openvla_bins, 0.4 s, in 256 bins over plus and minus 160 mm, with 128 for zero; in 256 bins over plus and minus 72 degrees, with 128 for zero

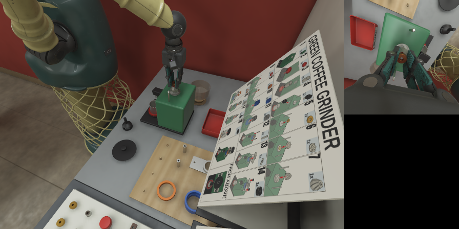R 11 -143 767, 3 66 75, -94 -24 25, 20. Camera 1491, -2 -66 -75

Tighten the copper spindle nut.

129 128 128 128 120 119 0
